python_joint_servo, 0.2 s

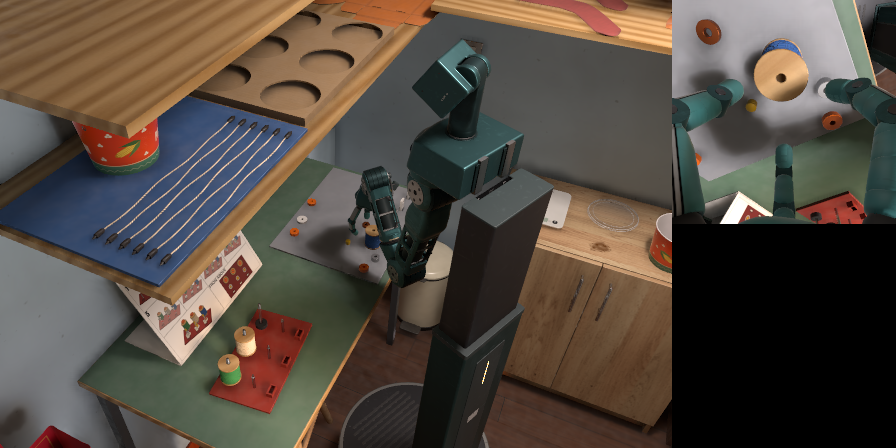R joints 11 5 141 -17 -108 -164, 373 -87 984, 0 1 -100, -79 61 1, 80, tips 0 -48 153, 42 24 152, -42 24 152. Torso joints 722. Base. Camera -610 916 2223, 56 -50 -66, -66 -75 1
arm.servo_j([0.192, 0.085, 2.454, -0.298, -1.885, -2.864])
arm.gripper.move(0.080)
arm.move_thumb(0.000, -0.048, 0.153)
arm.move_index(0.042, 0.024, 0.152)
arm.move_middle(-0.042, 0.024, 0.152)
torso.move(0.722)
base.move(0.000, 0.000, 0.000)

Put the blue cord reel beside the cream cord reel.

arm.servo_j([0.254, 0.079, 2.424, -0.289, -1.842, -2.871])
arm.gripper.move(0.081)
